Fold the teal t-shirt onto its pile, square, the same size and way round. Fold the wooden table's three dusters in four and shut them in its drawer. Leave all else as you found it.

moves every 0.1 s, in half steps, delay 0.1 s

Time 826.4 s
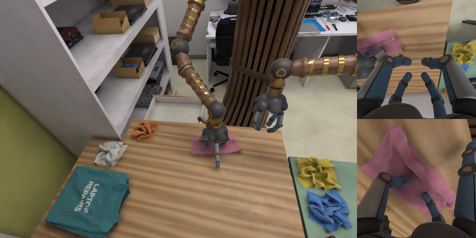C548 R528721397500600500600500500051t500465679i642500661m500535678r354500658e489616488 L585674389494598481589514544044t500532679i532500679m500468679r468500679e685576375

Rt500506500m500495500
Rt500506500m500495500
Rt500505500
Rt500505500m500495500
Rt500505500m500496500
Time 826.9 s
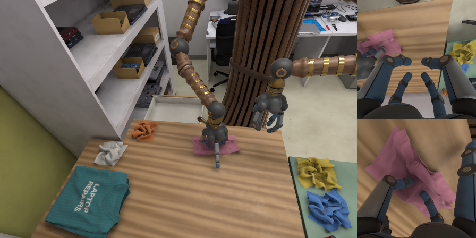C548 R528721397500600500600500500035t500474679i642500661m500528679r354500658e489616488 L585674389494598481589514544044t500532679i532500679m500468679r468500679e685576375

Rt500505500m500496500
Rt500505500m500496500
R502504502t500505500m500496500
Rt500505500m500496500
Rt500504500m500496500
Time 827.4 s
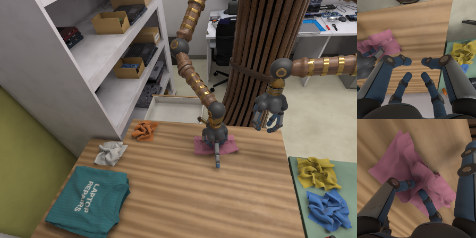C548 R528721397500600500600500500020t500482679i642500661m500521678r354500658e489616488 L585674389494598481589514544044t500532679i532500679m500468679r468500679e685576375

R499502504t500504500
Rt500505500m500496500
Rt500505500m500496500
Rt500505500
Rt500505500m500496500
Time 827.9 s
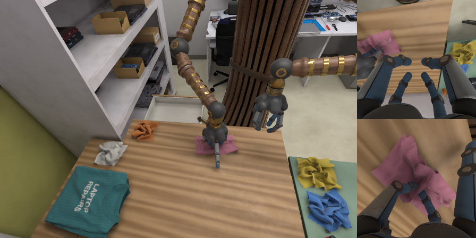C548 R528721397500600500600500500008t500489679i642500661m500517678r354500658e489616488 L585674389494598481589514544044t500532679i532500679m500468679r468500679e685576375

Rt500505500m500496500
Rt500506501m500496500
Rt500507497m500493496r501500501
Rt500515490i500500499m500479488r505500504
Rt500522483i497500503m500467478r507500506
